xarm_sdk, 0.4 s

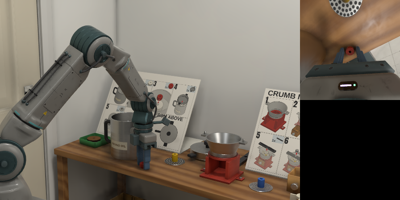R 547 -164 15, 0 -1 -100, -55 -84 1, 37. Camera -786 -906 618, 86 46 -24, 48 -88 1
arm.set_servo_cartesian([546.8, -163.6, 15.3, 179.7, -0.5, -33.4])
arm.set_gripper_position(290)

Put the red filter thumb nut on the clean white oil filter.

arm.set_servo_cartesian([546.8, -163.6, 23.6, 179.7, -0.5, -33.4])
arm.set_gripper_position(0)
